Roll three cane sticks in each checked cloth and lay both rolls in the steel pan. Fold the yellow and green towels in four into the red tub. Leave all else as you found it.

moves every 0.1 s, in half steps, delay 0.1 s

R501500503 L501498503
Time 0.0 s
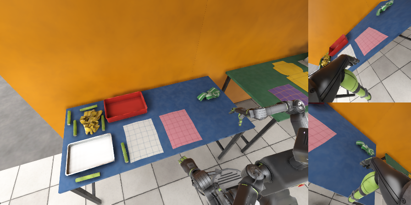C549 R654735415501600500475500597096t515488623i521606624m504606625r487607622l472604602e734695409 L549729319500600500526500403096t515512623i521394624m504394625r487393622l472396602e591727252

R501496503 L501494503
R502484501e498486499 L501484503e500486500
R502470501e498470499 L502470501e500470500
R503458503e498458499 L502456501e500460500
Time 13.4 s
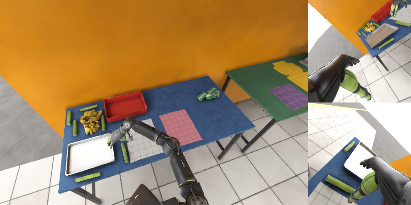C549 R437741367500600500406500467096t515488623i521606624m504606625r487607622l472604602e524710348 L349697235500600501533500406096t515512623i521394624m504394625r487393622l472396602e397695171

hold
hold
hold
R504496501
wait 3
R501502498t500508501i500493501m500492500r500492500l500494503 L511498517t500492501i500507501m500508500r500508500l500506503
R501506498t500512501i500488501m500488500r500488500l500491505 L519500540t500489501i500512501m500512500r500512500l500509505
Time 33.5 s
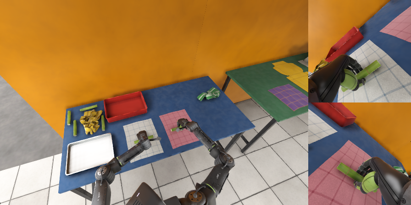C549 R553772418497600508470492595021t516528624i521564626m504564625r488565622l472560609e600722326 L475771393496599513530514406022t515472624i521436626m504436625r487437622l473440609e427726311

hold
hold
L499498497
L499500497e501492503
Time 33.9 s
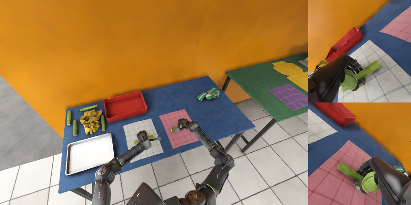C549 R553772418497600508470492595021t516528624i521564626m504564625r488564621l472560609e600722326 L476771393496599513530514406022t515472624i521436626m504436625r487437622l473440609e427726311

L499502497e502486505
L499500497e502486505
L499502497e503490503
L499502497
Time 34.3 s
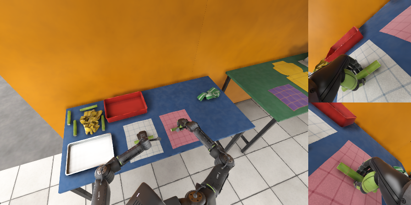C549 R553772418497600508470492595021t516528624i521564626m504564625r488564621l472560609e600722326 L476772393496599513530514406022t515472624i521436626m504436625r487437622l473440609e427724311

L499500497
L499500497
Rt501520494i499488496m500496499 L499500497
L499502497
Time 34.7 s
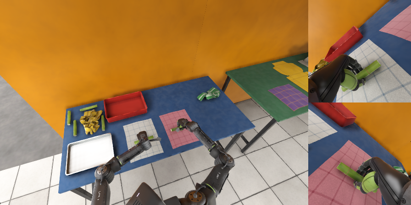C549 R553772418497600508470492595021t516528624i521564626m504564625r488564621l472560609e600721326 L476773393496599513530514406022t515472624i521436626m504436625r487437622l473440609e427724311

L499502497
L499502497
hold
L499496497
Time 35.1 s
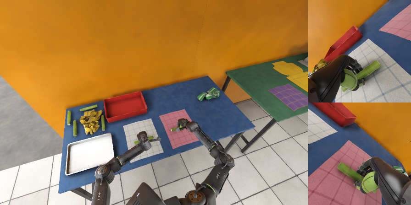C549 R553772418497600508470492595021t516528624i521564626m504565626r488564621l472560609e600721326 L476774393496599513530514406022t515472624i521436626m504436625r487437622l473440609e427724311

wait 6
R499498497
R499500497
R499500497t500520494r500497499
R499500497
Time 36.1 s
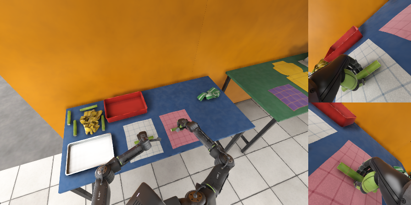C549 R553773418497600508470492595021t516528624i521564626m504565626r488564621l472560609e600722326 L476774393496599513530514406022t515472624i521436626m504436625r487437622l473440609e427724311

R499500497 Lr501505498
R500502496
R500502496
R499500497
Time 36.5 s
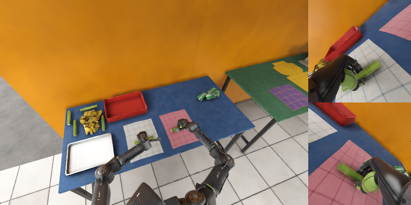C549 R553773418497600508470492595021t515528624i521564626m504565626r487564621l472560609e600722326 L476774393496599513530514406022t515472625i521436626m504436625r488437621l473440609e427724311

R499500497 Lt500480494r500503499
R499500497
R499502497
R499502497
